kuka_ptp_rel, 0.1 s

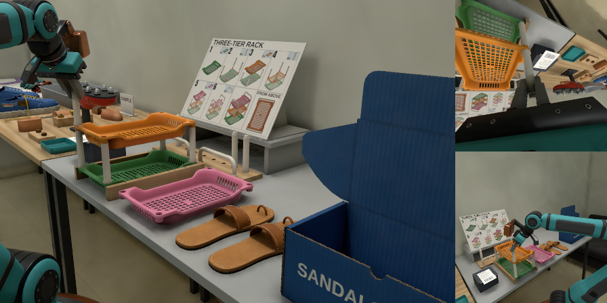R joints -49 -46 129 1 59 -1, 244 213 1019, 39 46 -80, -76 65 1, 16. Base. Camera 91 -925 1195, 44 85 -29, 89 -46 1

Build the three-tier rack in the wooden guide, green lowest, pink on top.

PTP_REL {A1 -0.19, A2 -0.07, A3 0.11, A4 -0.29, A5 -0.16, A6 0.18}
GRIP(0.3)
